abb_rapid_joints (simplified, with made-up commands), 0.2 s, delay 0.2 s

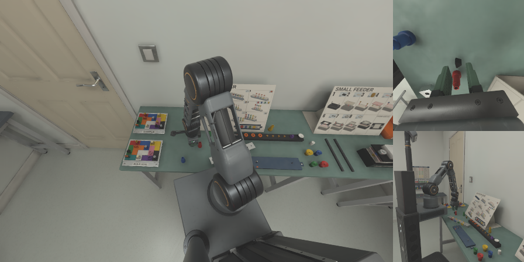R joints -9 38 128 -1 14 -75, 393 51 56, 0 0 -100, 100 -9 0, 31. Torso joints 571. Base. Camera 7 146 785, 52 -16 -84, -30 -95 0
MoveAbsJ [-8.7,37.5,128.3,-0.6,14.0,-75.4], v10, fine, tool0;
g_MoveTo 30.7;
Set_torso [571.0];
Set_base [0.0,0.0,0.0];

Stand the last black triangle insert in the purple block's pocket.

MoveAbsJ [-8.7,39.2,127.8,-0.8,12.8,-75.2], v40, fine, tool0;
Set_base [-0.1,0.0,0.0];
